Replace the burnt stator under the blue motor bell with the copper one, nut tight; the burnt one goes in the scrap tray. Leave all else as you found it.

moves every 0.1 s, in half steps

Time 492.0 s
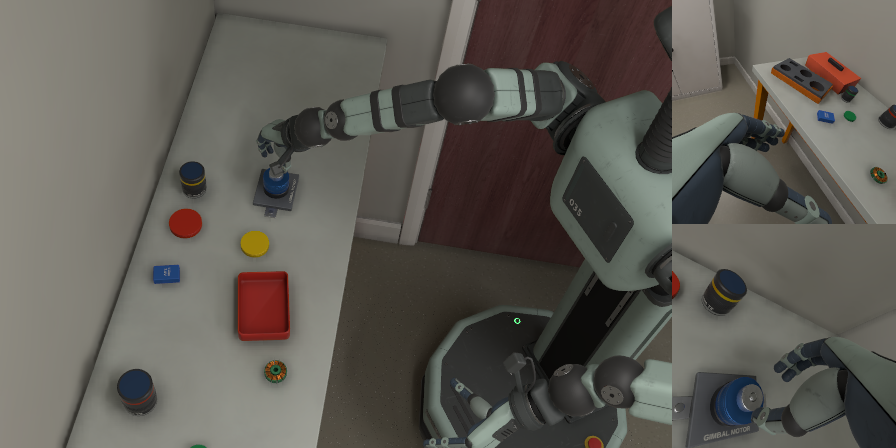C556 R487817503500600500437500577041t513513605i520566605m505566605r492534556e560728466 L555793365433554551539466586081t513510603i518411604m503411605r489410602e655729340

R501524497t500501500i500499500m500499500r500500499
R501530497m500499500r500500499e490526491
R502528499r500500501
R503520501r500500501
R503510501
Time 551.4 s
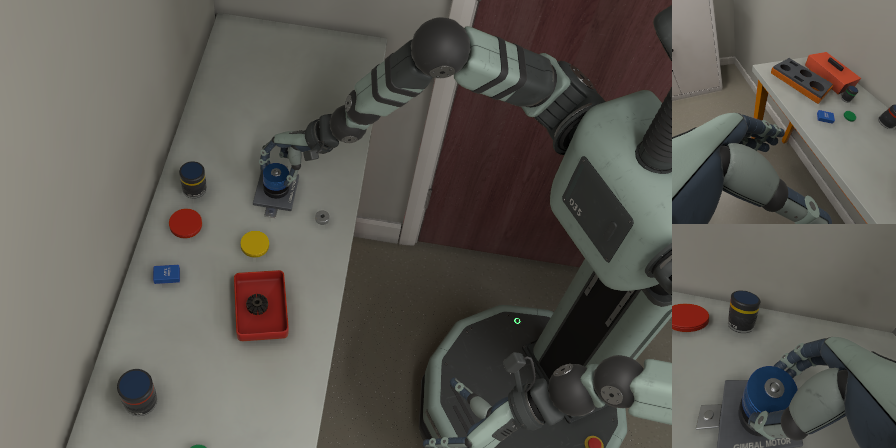C556 R487828503468588465427500568045t513508604i520566605m505566605r492536547e553726488 L555793366433554551539466586081t513510603i518411604m503411605r489410602e655729340

R503510501
R503510501
R501508502
R501508502
R503508501
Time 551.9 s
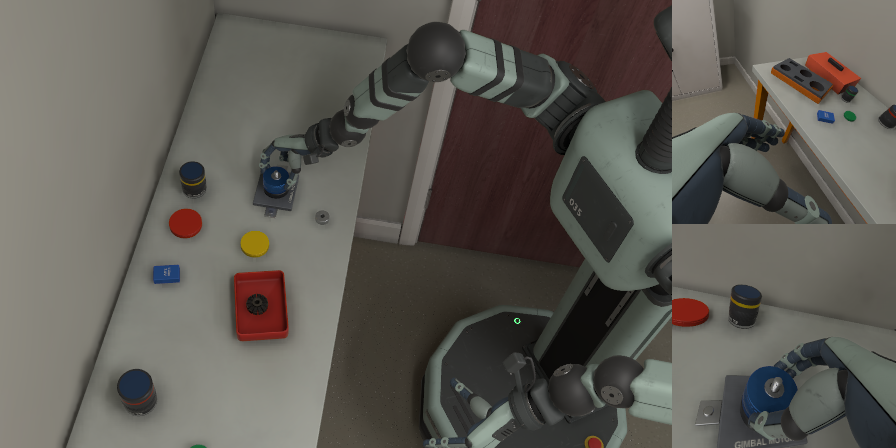C556 R487831503468588465427500568045t513508604i520566605m505566605r492536547e551728488 L555793365433554551539467586081t513510603i518411604m503411605r489410602e655729340

R503508501
Rt500516499
R501498502
hold
hold
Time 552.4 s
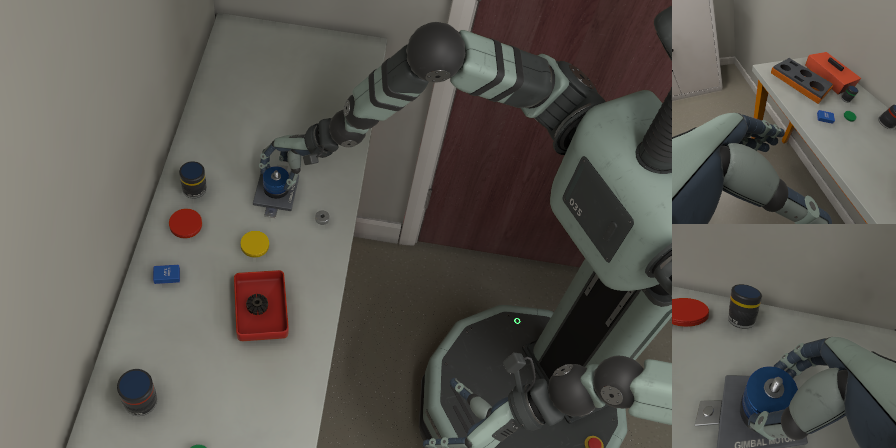C556 R487831503468588465427500568045t513508605i520566605m505566605r492536547e551728488 L555794365433554551539466586081t513510603i518411604m503411605r489410602e655729340

R503500501
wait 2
Rt500512499i499494499m500495499
R503500501500502500500t500505500i500498500m500498500
Rt500499500i500501500m500501500
hold
Rt500499500i500501500m500501500
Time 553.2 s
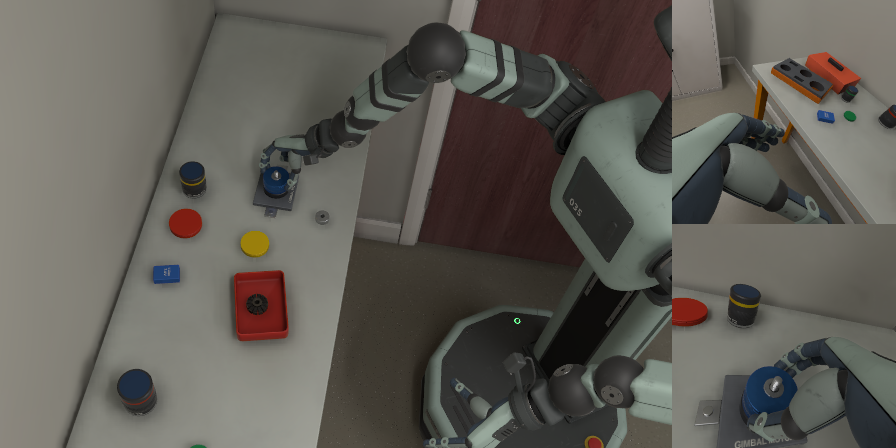C556 R487831503468588466427500569048t513506605i521567605m505567605r492536547e551728488 L555793365433554551539466586081t513510603i518411604m503411605r489410602e655729340

Ri500501500m500501500
Rt500498500i500503500m500503500
Rt500495500i500507500m500507500r500499502
R501498502500498500500t500496500m500507500r500499504
R501496502t500498500i499505500r500499505
R501484502t500501500i499502500r500499505
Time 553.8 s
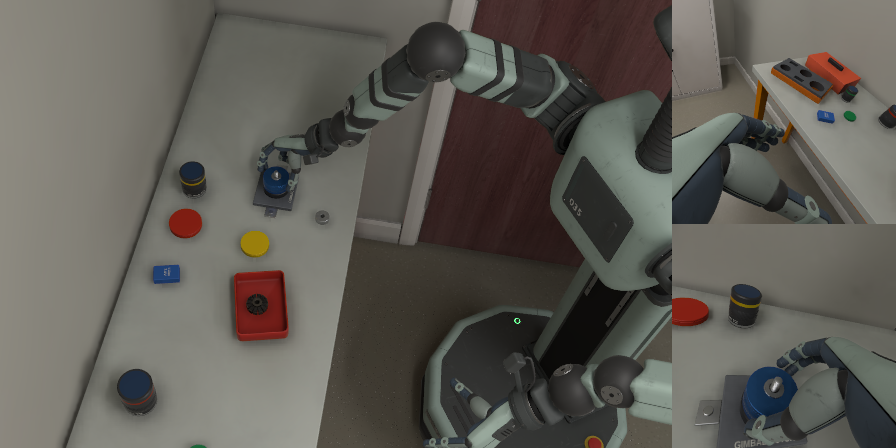C556 R487831503468588465427500568060t513502605i521574605m505574605r492535550e551728488 L555793366433554551539466586081t513510603i518411604m503411605r489410602e655729340

R503472501r500499504
R503460501r500499503
R502456499500498500500r500500502
R510462494506492498500
R519472488511484495500t500501500i500498500m500498500r500500501
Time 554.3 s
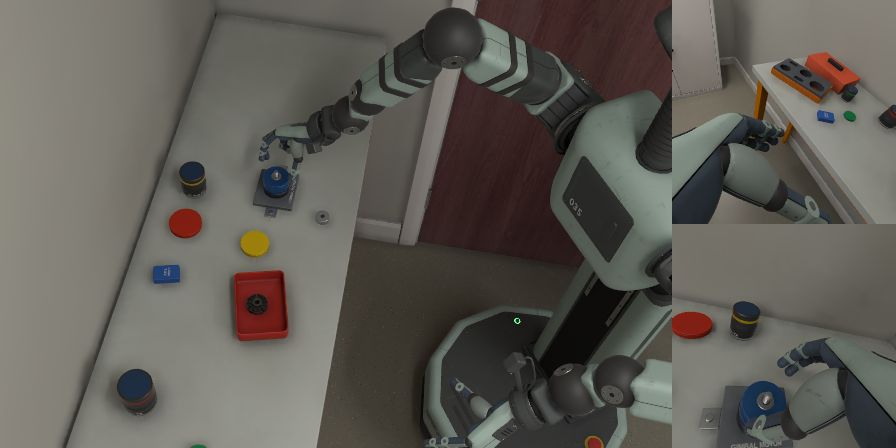C556 R488821502470589466425499566060t513503605i520575605m505575605r492534555e557721488 L555793366433554551539467586081t513510603i518411604m503411605r489410602e655729340

R525484481515478494500i500499500m500499500
R529496477517474493500t500505500i500498500m500498500
R532504474518472492500t500501500
R532506474518472492500t499503500i500496500m500497500
R532506474518472492500t500501500i500499500m500499500
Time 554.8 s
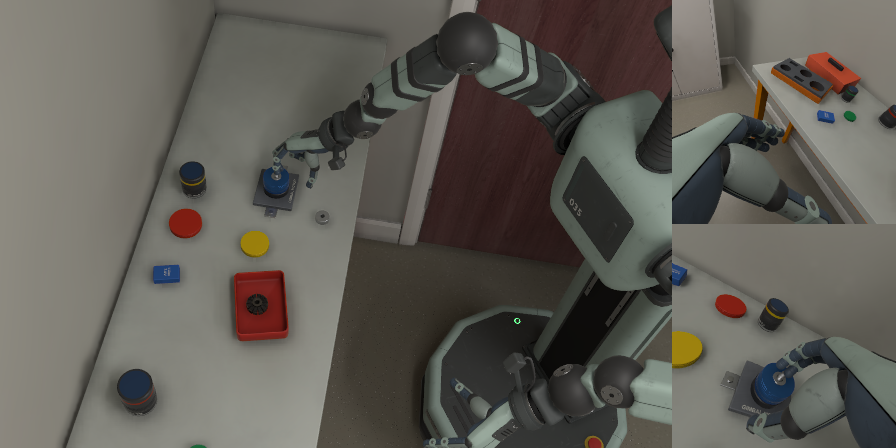C556 R497821495484596477410496543054t513506605i520572605m505572605r492534555e561717482 L555793365433554551539466586081t513510603i518411604m503411605r489410602e655729340

R533508475518472492500t500506500i500497500m500497500r500500499
R535512475518472490500t500501500i500499500m500499500r500500501
R534514473518472490500t500503500i500496500m500496500r500500501
R532516474518474492500t500501500i500499500m500499500r500500501
R531522476518474492500t500506500i500497500m500497500r500500499
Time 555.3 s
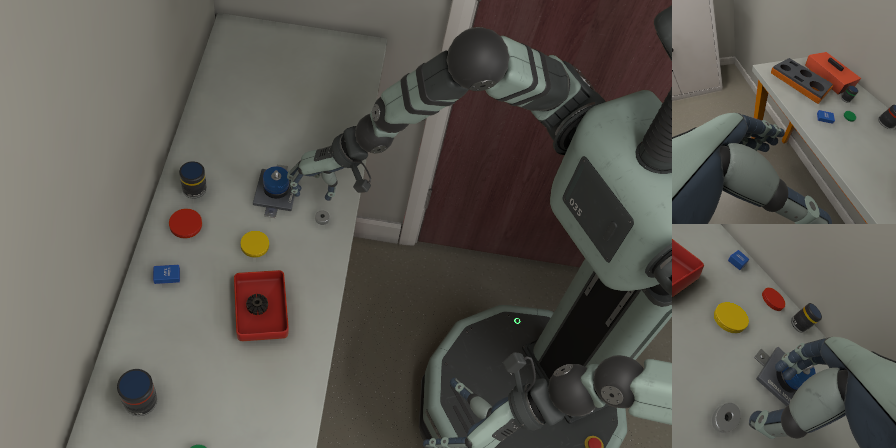C556 R505824489495599491402497520047t513509605i520569605m505569605r492534556e564718474 L555793365433554551539467586081t513510603i518411604m503411605r489410602e655729340

R528532480515478494500t500502500m500498500r500500499
R522538484511484495500t500502500
R512538493507490497500t500507499i500495500m500495499r500500499
R504532498t499500500i500499500m500499500r500500501
R501518502t500499500r500500501
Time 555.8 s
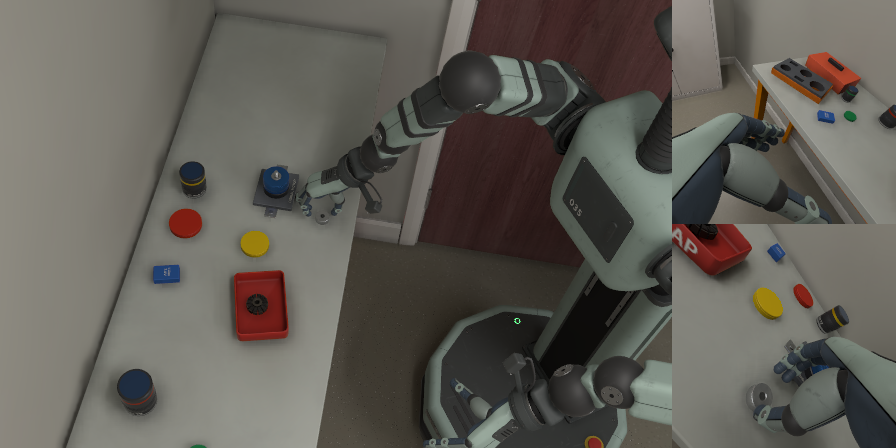C556 R510834485500600500400500506038t513515604i520565605m505565605r492534555e562724469 L555794365433554551539466586081t513510603i518411604m503411605r489410602e655729340

R502504504i500502500
Rt500498500
hold
hold
R503502503
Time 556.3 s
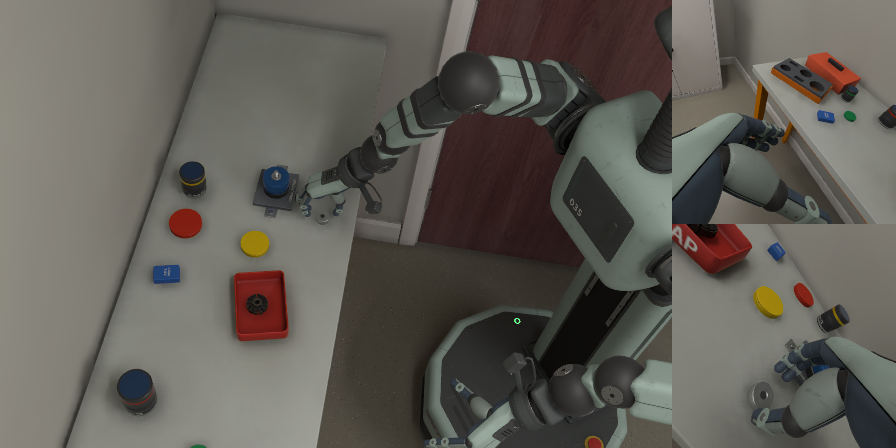C556 R510834485500600500400500506042t513512605i520567605m505566605r492534556e562725469 L555793365433554551539466586081t513510603i518411604m503411605r489410602e655729340

R505506502
R505510502
R503508503
R503508501e495512493
R503510501e495512493
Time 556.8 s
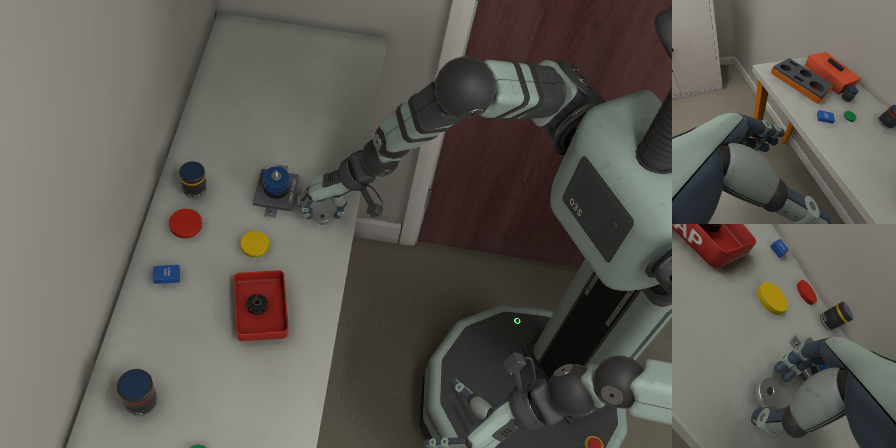C556 R511837485500600500400500506042t513512605i520567605m505566605r492534556e561726468 L555793365433554551539467586081t513510603i518411604m503411605r489410602e655729340

R501510502e494512496
R501508502e493510499
R501508502e493510499
R501510502e495510498
R501510502e495512498
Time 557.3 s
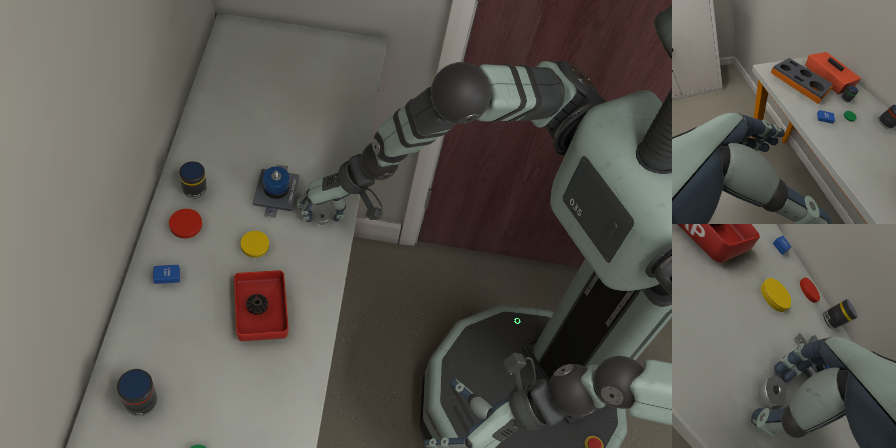C556 R510839485499600500400499506042t513512605i520566605m505566605r492534556e559729467 L555794365433554551539466586081t513510603i518411604m503411605r489410602e655729340

R503498501e498500501
Rm500501500e499498503
hold
hold
hold
hold
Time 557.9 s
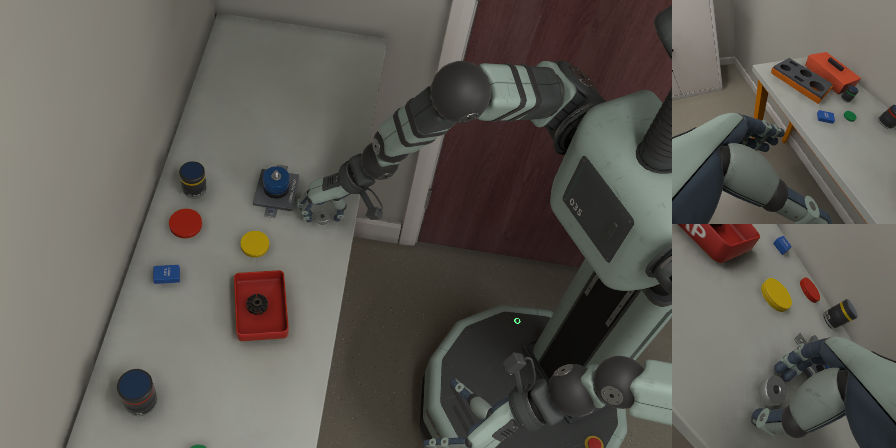C556 R511839485500600500400500506042t513512605i520567605m505567605r492534556e559728468 L555794365433554551539466586081t513510603i518411604m503411605r489410602e655729340

R503498501t500502500i500498500m500498500
R504496500t500505500i500495500m500495500
Rt500505500
Rt500505500i500495500m500495500
Rt500504500i500495500m500495500
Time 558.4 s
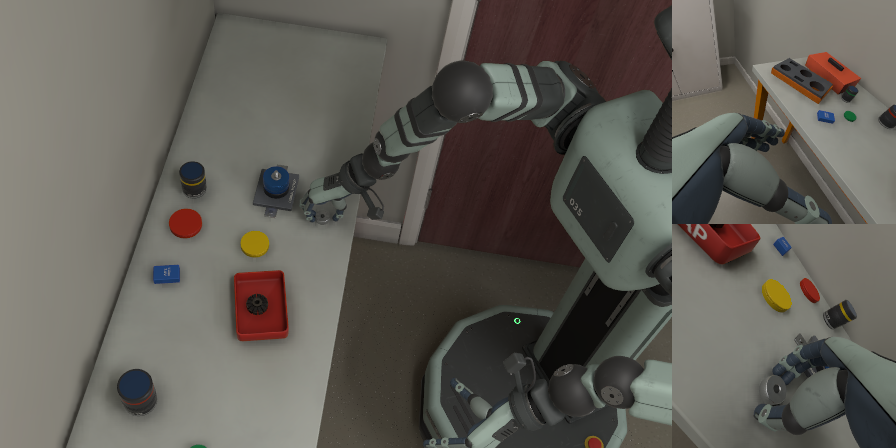C556 R511839485500600500400500506032t513517605i520561605m505561605r492534556e560728467 L555793365433554551539466586081t513510603i518411604m503411605r489410602e655729340

R501498502t500504500i500495500m500495500
Rt500504500i500495500m500495500
Rt500505500i500495500m500495500
Rt500505500i500495500m500495500
Rt500502500i500499500m500499500
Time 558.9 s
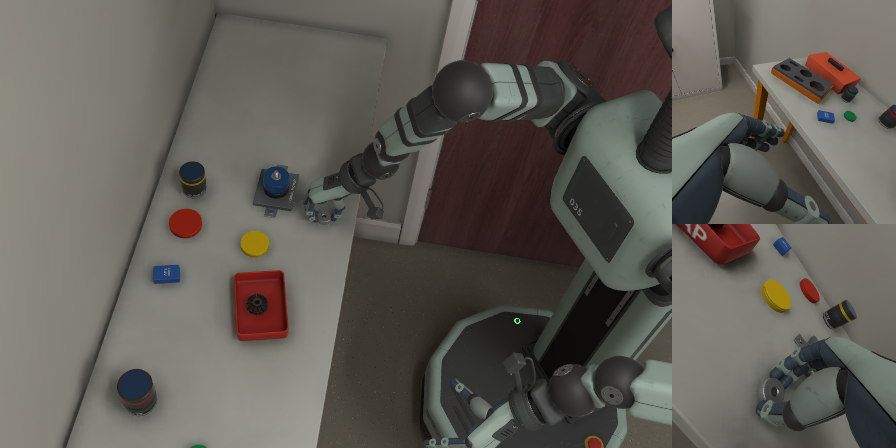C556 R511838485500600500400500506023t513520605i520555606m505556606r492534556e560728467 L555793365433554551539466586081t513510603i518411604m503411605r489410602e655729340

Rt500507498i500497499m500498499r500500499
Rt501513496i499496498m500496497r500500497
Rt501514496i499494498m500494497
Ri499493498m500493497
R501500502r500500498
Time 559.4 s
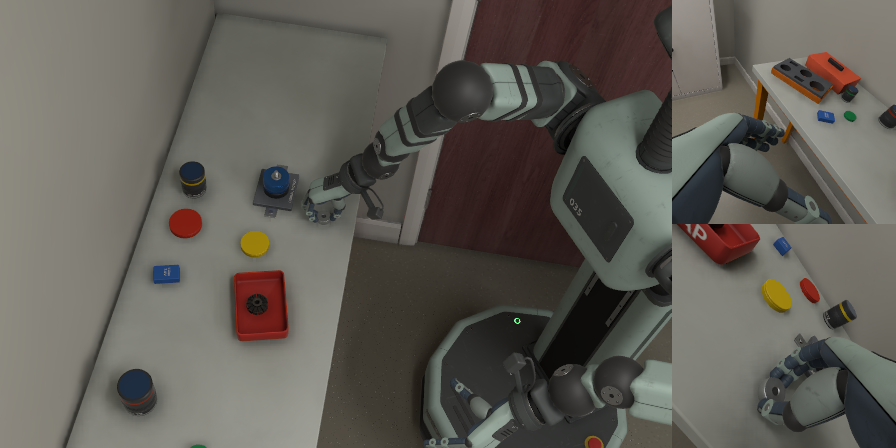C556 R511839485500600500400500506021t513522604i520555605m506556605r492534553e560728467 L555794365433554551539466586081t513510603i518411604m503411605r489410602e655729340

Rr500500498
Rm499493498r500500498
R501500502
Rt501513497r500500498
hold
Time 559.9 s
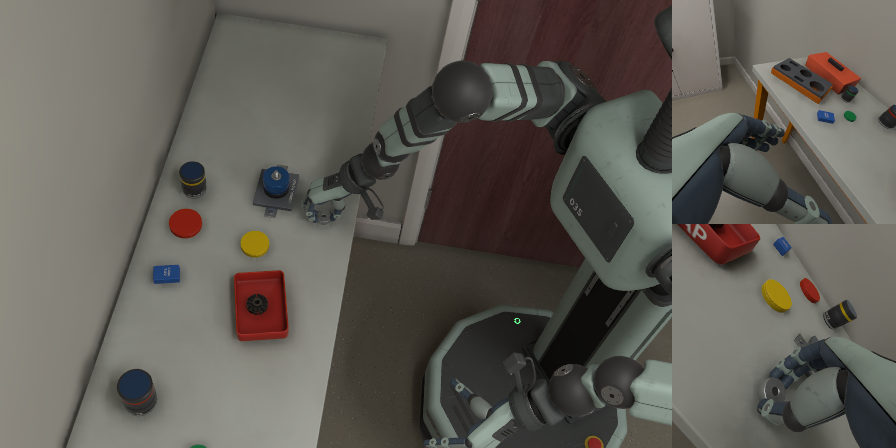C556 R511839485500600500400500506021t513522604i520555605m505556605r492534550e560728467 L555793365433554551539466586081t513510603i518411604m503411605r489410602e655729340

R501492502
R501478502r500501498
R494466507500492500500
R486458512500482500500
R478456520498474501500
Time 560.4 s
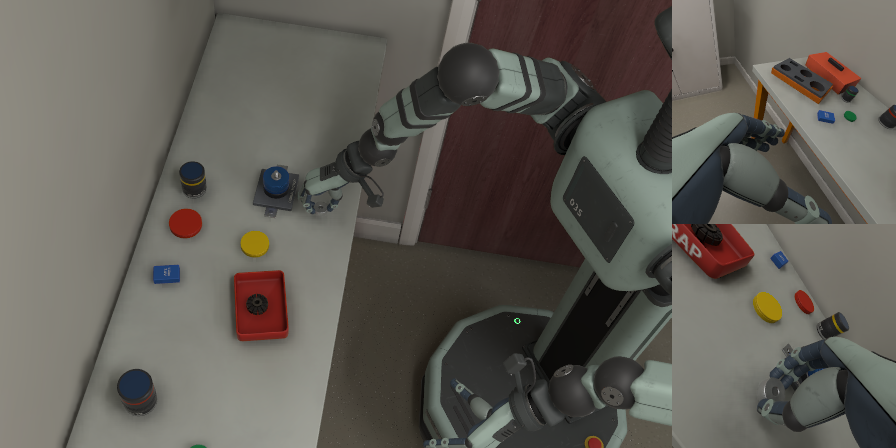C556 R509832486500600500400500500021t513522604i520555605m505556605r492535548e561723471 L555794365433554552539466586081t513510603i518411604m503411605r489410602e655729340

R471460525497468499500r500501499
R467464525499464498500
R467468525500464500500
R469470524500464500500
R471472523500464500500
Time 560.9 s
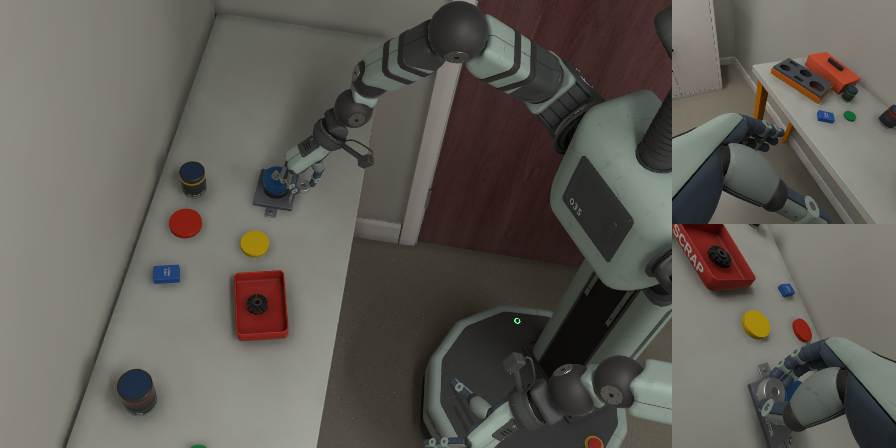C556 R500823492500600500405500468021t513522604i520555605m505556605r492536547e558718488 L555793366433554551539466586081t513510603i518411604m503411605r489410602e655729340

R471476525498464501500
R470482526498466501500
R469486524500466500500
R469488524500464500500
R472492520498466501500
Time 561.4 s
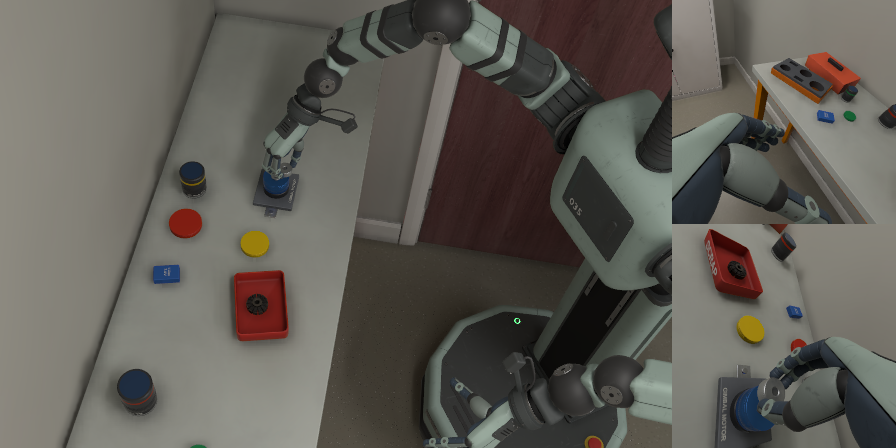C556 R491818499500600500424500435021t513522604i520555605m505556605r492536547e554722502 L555793366433554551539467586081t513510603i518411604m503411605r489410602e655729340

R476498521498470501500
R481506517500476500500
R491516510500486500500
R497518503
R500508500501498502500
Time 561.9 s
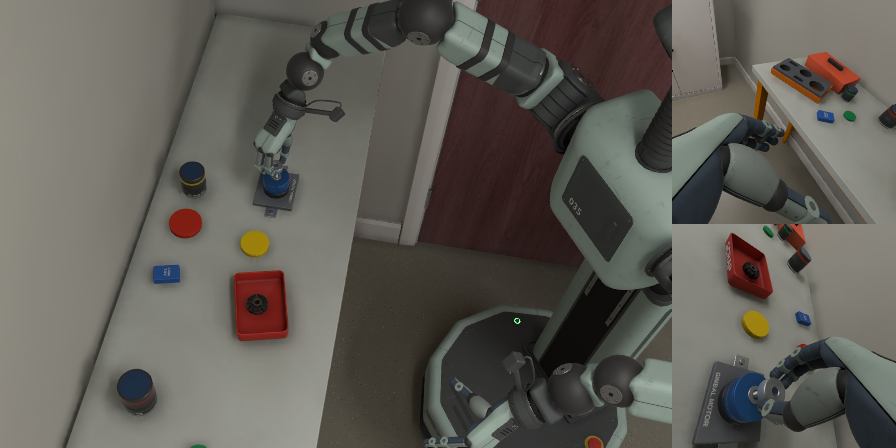C556 R487821502501600500435500424021t513522604i520555605m505556605r492536547e549730510 L555793366433554551539467586081t513510603i518411604m503411605r489410602e655729340

hold
hold
hold
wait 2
R504498498
hold
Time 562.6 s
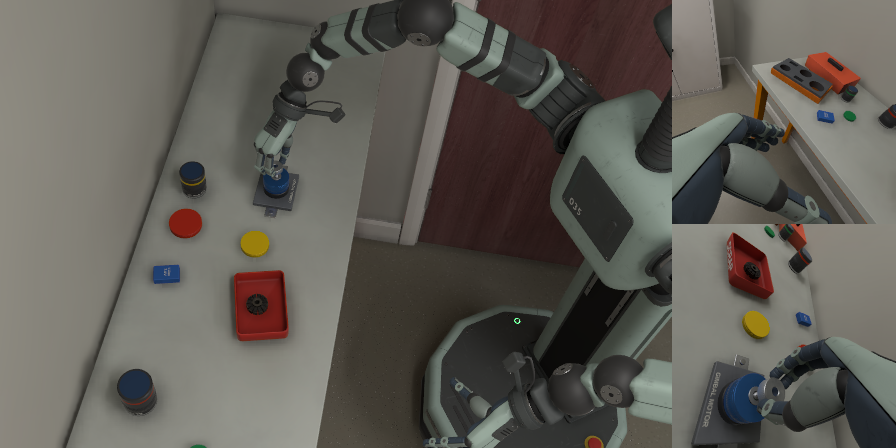C556 R487821502500600500435500424021t513522604i520555605m505556605r492536547e549730509 L555793366433554551539467586081t513510603i518411604m503411605r489410602e655729340

hold
hold
R502500499
R502504499
R502508499
R503508501
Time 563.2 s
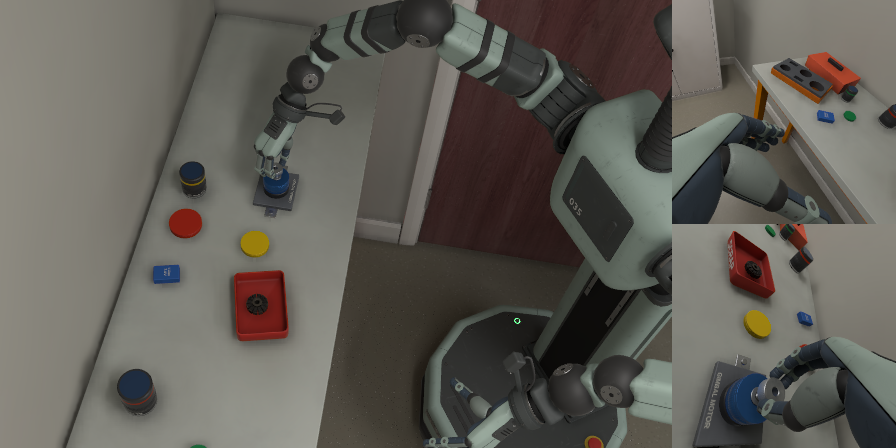C556 R487822502500600500435500424021t513522604i520555605m505556605r492536547e549731509 L555793366433554551539467586081t513510603i518411604m503411605r489410602e655729340

R503506501
R503506501
R503506501
R503506501
R502506499
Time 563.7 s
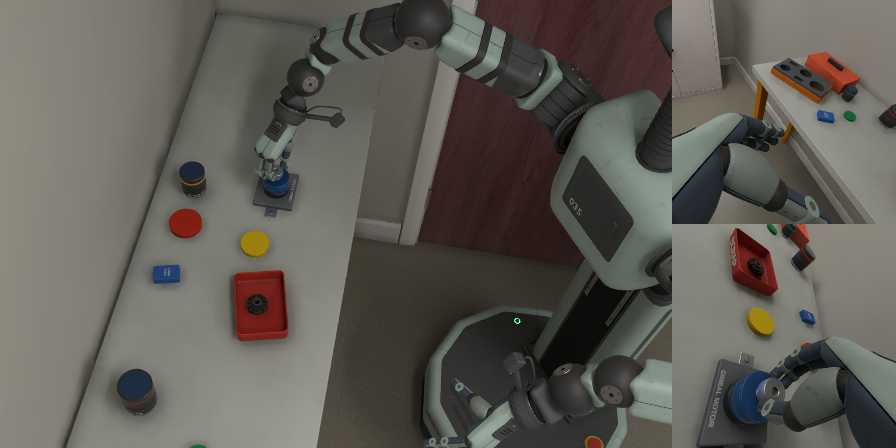C556 R487824502500600500435500424021t513522604i520555605m505556605r492536547e548732509 L555793366433554551539467586081t513510603i518411604m503411605r489410602e655729340

R502506499
R503498501
hold
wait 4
R500500500t501511497m500495498
R499500498t500505499i500498499m500498499
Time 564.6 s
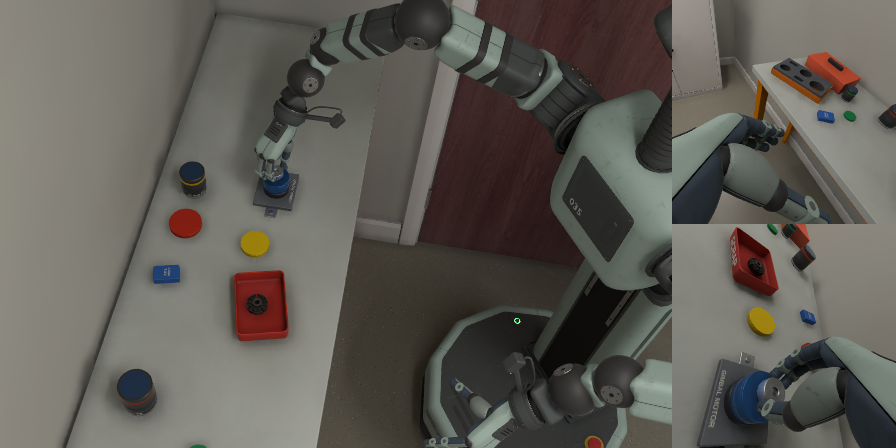C556 R487824502500600500435500424021t513522605i520555605m505555605r492536547e548732509 L555793366433554551539467586081t513510603i518411604m503411605r489410602e655729340

R499500498t499500500i500501500m500501500
R499500498t500499500
R497502497i500501500m500501500
R495502493i500502500m500502500
R494504492t500500499i500503500m500503500
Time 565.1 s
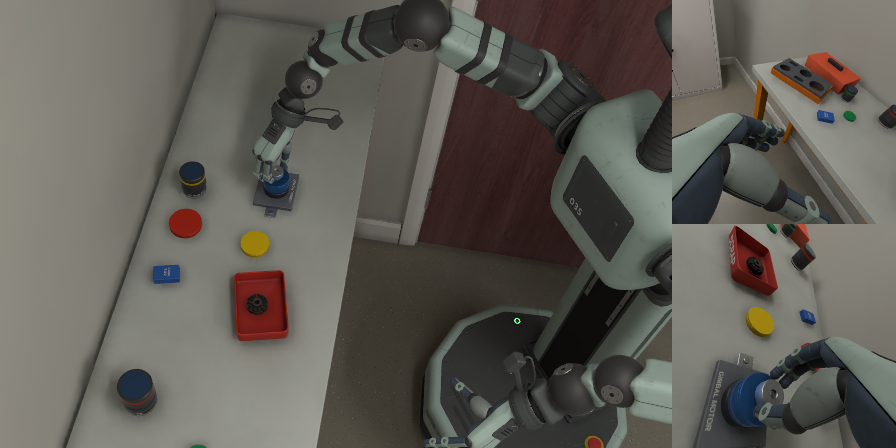C556 R486825501500600500435500424029t513516605i520556605m505557605r492536547e548733509 L555793366433554551539467586081t513510603i518411604m503411605r489410602e655729340

R495504487t499498499i500507500m500506500r500499502
R500504478t499497499i500508500m500508500r500499504
R506502467i500507500r500498505
R498502464r500499505
R482500466t500507500r500499504
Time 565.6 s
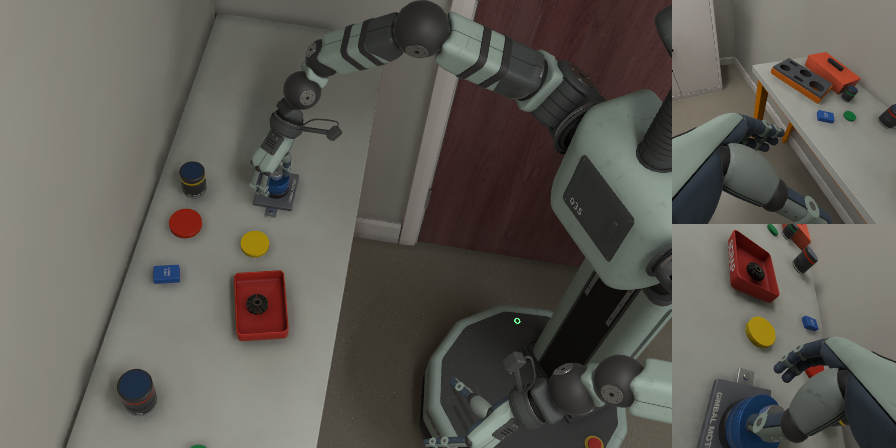C556 R485826494500600500435500424047t515506604i520565605m505565605r492534553e547733505 L555793366433554551539467586081t513510603i518411604m503411605r489410602e654729340

R469500483t498509500r500500503
R465500504t496509500
R473500524
R487500536t496502500
R507500538t497499500
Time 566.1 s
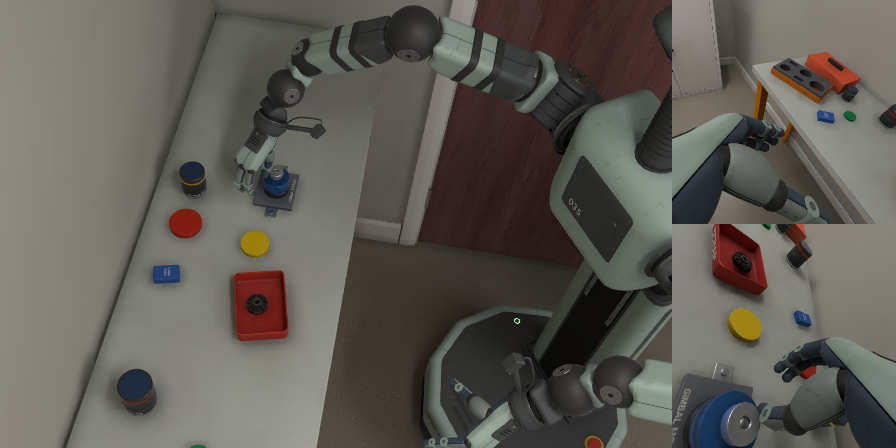C556 R478826497500600500435500424035t512518604i520565605m505566605r492534555e545738508 L555794366433554551539467586081t513510603i518411604m503411605r489410602e655729340

R525498533
R535498516t500495501
R538498497t502494501
R532498478t505495501
R518498464t507498500
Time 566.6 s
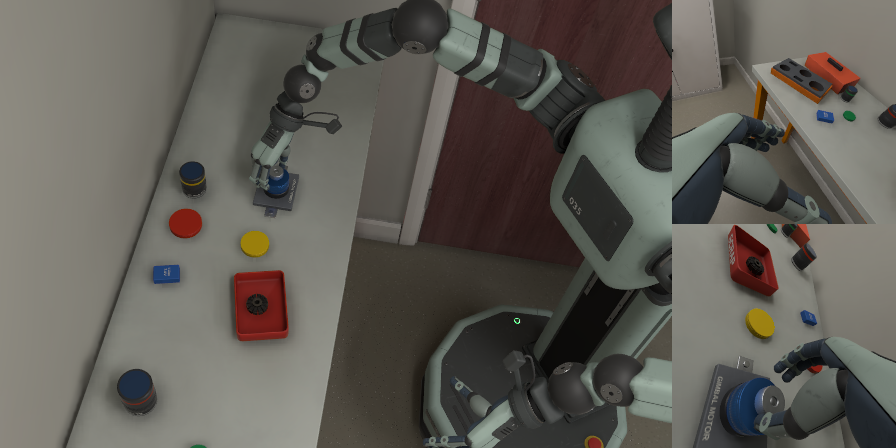C556 R486826498500600500435500424045t509508605i520565605m505566605r492534555e547733508 L555793366433554551539467586081t513510603i518411604m503411605r489410602e655729340

R496498460t506501500
R481498465t505505500
R468498481t501508500
R463500500t498508500
R472500520t495506500
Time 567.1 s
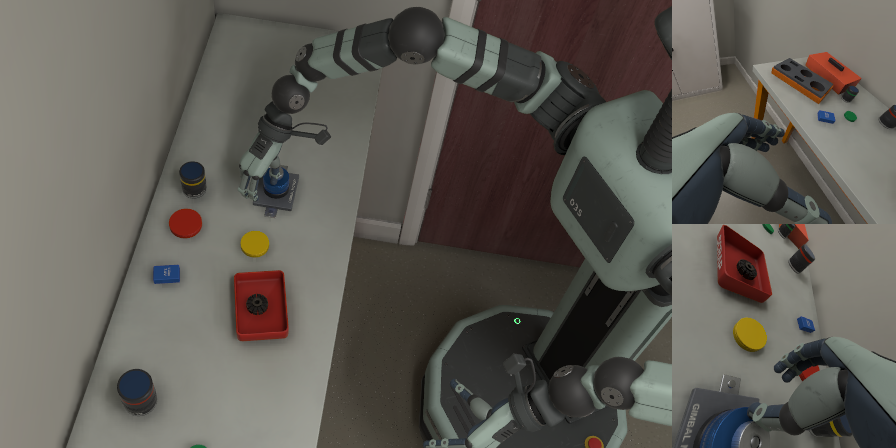C556 R480826493500600500435500424038t518515605i520565605m505566605r492534555e546736505 L555794365433554551539466586081t513510603i518411604m503411605r489410602e655729340

R486500534t494503500
R505500539t494499500
R523500534t495496500
R536500520t498493500
R540498498t501492500
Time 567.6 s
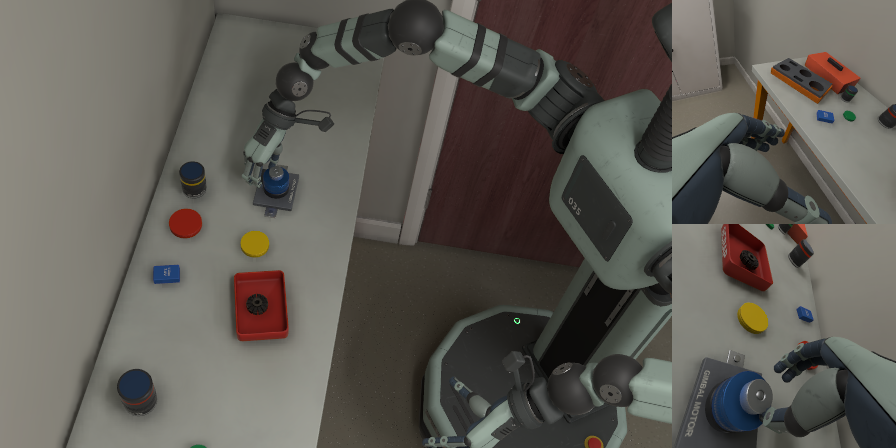C556 R483826501500600500435500424037t507516604i520565605m505566605r492534555e546736510 L555793366433554551539467586081t513510603i518411604m503411605r489410602e655729340

R532498478t504493500
R518498464t506496501
R496498460t506500501
R481498465t505504501
R468498481t502508500
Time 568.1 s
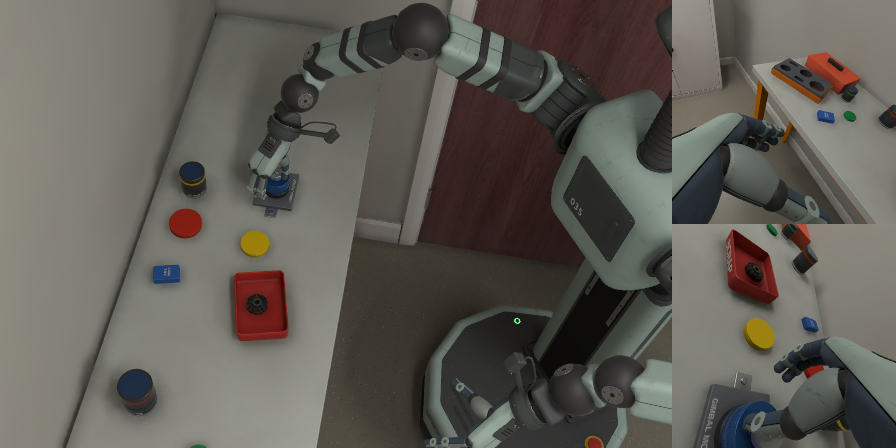C556 R484826493500600500435500424047t517506605i520565605m505566605r492534555e547734505 L555793365433554551539467586081t513510603i518411604m503411605r489410602e655729340

R462498498t498510500
R470500521t494508500
R484500535t493504500
R507500538t494501500
R525500533t496497500
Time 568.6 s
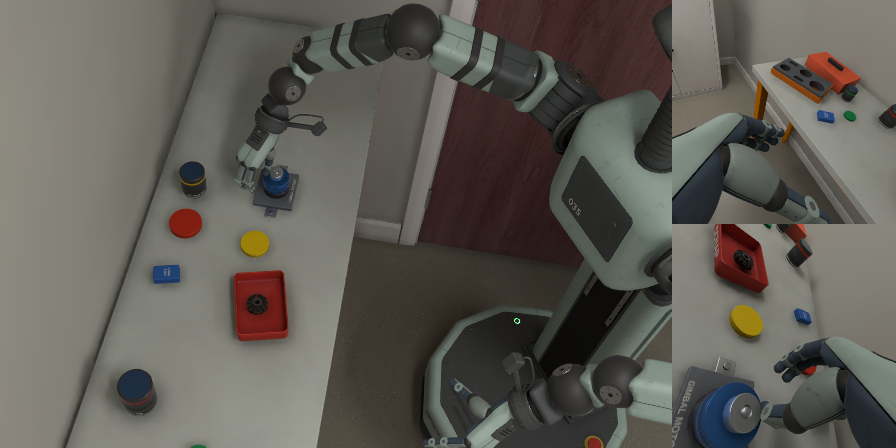C556 R479826499500600500435500424033t511520604i520565605m505566605r492534555e545738509 L555794366433554551539467586081t513510603i518411604m503411605r489410602e655729340

R536500518t498494500
R538498502t501493500
R528498495t504494500
Rt506496500
Rt505498500
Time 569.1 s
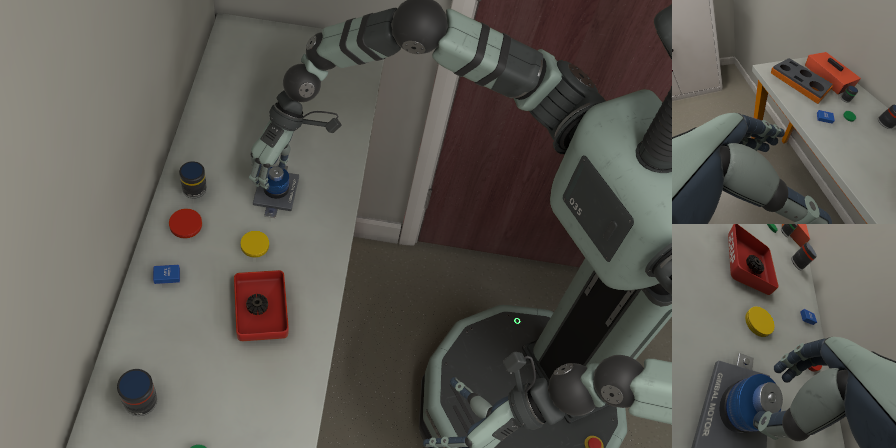C556 R485826500500600500435500424042t510511604i520565605m505566605r492534555e547734509 L555793366433554551539467586081t513510603i518411604m503411605r489410602e655729340

Rt504500501
Rt503502501
hold
R504498494t502503500
R508498484t501503500
R505498476t501504500
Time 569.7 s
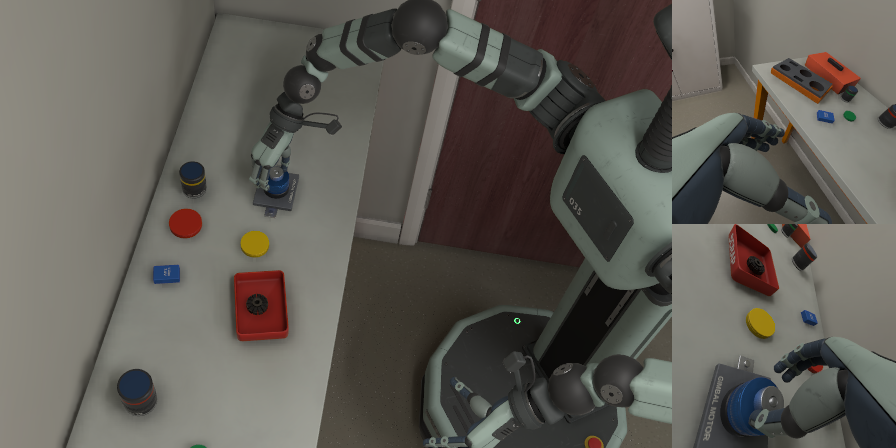C556 R486826499500600500435500424044t514509605i520565605m505566605r492534555e547733507 L555793366433554551539467586081t513510603i518411604m503411605r489410602e655729340

R499498472
R493500473t500507500
R484500478t498508499
R478500490t497507499
R478498498t496505499
